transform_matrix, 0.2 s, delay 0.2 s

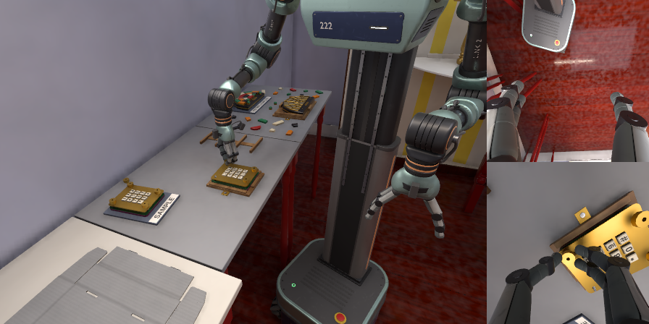R 258 -369 56, 0 0 -100, 22 98 0, 18, tips 0 -17 145, 12 18 146, -12 17 146. L 262 249 116, 0 0 -100, -21 98 0, 126, tips 0 75 145, 12 -74 147, -12 -74 147. Base. Camera 875 346 621, -60 -61 -53, -69 72 -6
right matrix: -0.975 0.221 0.002 0.258 0.221 0.975 0.002 -0.369 -0.002 0.002 -1.000 0.056; gripper: 0.018; thumb: 0.000 -0.017 0.145; index: 0.012 0.018 0.146; middle: -0.012 0.017 0.146
left matrix: -0.977 -0.212 0.000 0.262 -0.212 0.977 0.003 0.249 -0.001 0.003 -1.000 0.116; gripper: 0.126; thumb: 0.000 0.075 0.145; index: 0.012 -0.074 0.147; middle: -0.012 -0.074 0.147
base: 0.000 0.000 0.000

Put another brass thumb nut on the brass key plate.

right matrix: -0.766 -0.643 0.000 0.259 -0.643 0.766 0.003 -0.368 -0.001 0.002 -1.000 0.056; gripper: 0.015; thumb: 0.000 -0.015 0.144; index: 0.012 0.019 0.146
left matrix: -0.977 -0.212 0.000 0.263 -0.212 0.977 0.002 0.249 -0.001 0.002 -1.000 0.116
